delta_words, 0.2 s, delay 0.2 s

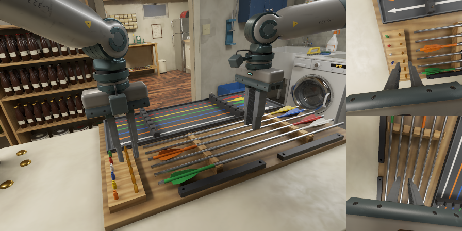R 217 281 520, 0 100 0, -35 0 94, 24. L -130 273 390, 0 100 0, 94 0 35, 25. Base. Camera 373, -3 42 91, 100 7 0

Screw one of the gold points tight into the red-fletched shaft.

R left 1 down 21 L down 21 near 1 B500500500
